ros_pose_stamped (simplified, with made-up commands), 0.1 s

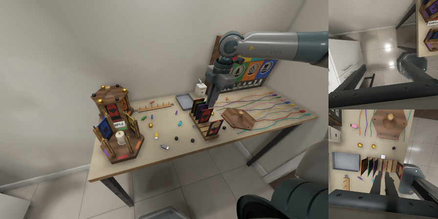R 494 -357 169, 0 0 -100, -100 3 0, 13. L 458 535 296, 0 0 -100, 0 -100 0, 128. Base. Head -16 42. Camera 134 -23 527, 71 -20 -67, -27 -96 0
right_pose: {position: {x: 0.4942, y: -0.3574, z: 0.1690}, orientation: {x: -0.698, y: 0.716, z: 0.002, w: 0.001}}
right_gripper: {position: 0.0129}
left_pose: {position: {x: 0.4575, y: 0.5351, z: 0.2959}, orientation: {x: 1.000, y: 0.001, z: -0.001, w: 0.001}}
left_gripper: {position: 0.1280}
base: {forward: 0.0000, left: 0.0000, turn_left: 0.000}
head: {pan: -0.279, tilt: 0.733}

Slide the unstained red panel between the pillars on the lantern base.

right_pose: {position: {x: 0.4945, y: -0.3601, z: 0.1689}, orientation: {x: -0.702, y: 0.712, z: 0.000, w: -0.001}}
left_pose: {position: {x: 0.4577, y: 0.5356, z: 0.2957}, orientation: {x: 1.000, y: 0.001, z: 0.000, w: 0.000}}
